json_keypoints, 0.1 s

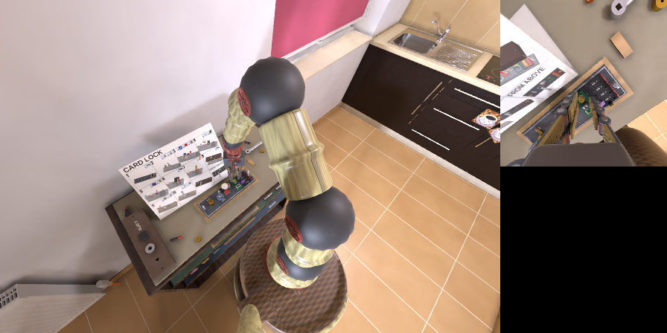R 484 -6 75, -1 5 -100, -43 -90 -4, 24. Base. Camera 37 158 901, 47 -26 -84, -49 -87 0
{"arm": {"points": [485.2, -11.9, 194.5, 493.3, 13.6, 75.5, 474.2, -26.2, 73.8]}, "base": [0.0, 0.0, 0.000]}

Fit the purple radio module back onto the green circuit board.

{"arm": {"points": [482.8, -31.0, 200.1, 486.2, 8.4, 83.9, 471.9, -40.6, 78.2]}, "base": [-0.1, 0.1, 0.000]}
